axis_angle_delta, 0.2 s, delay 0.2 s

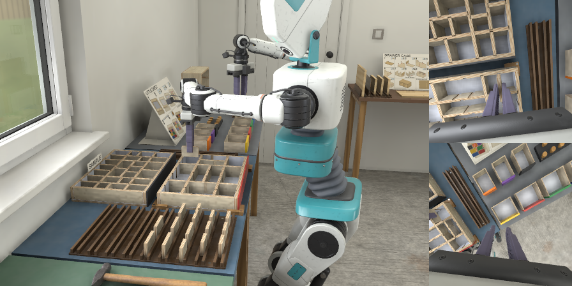R 400 -379 239, 0 0 -100, -45 -89 0, 30. L 515 -75 92, 0 0 -100, 20 -98 0, 9. Base. Camera -151 1438 666, 33 -89 -32, -94 -35 0

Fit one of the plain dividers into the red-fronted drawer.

left position: 0.0 0.0 -1.2; gripper: 0.0
base: 0.0 0.0 0.0
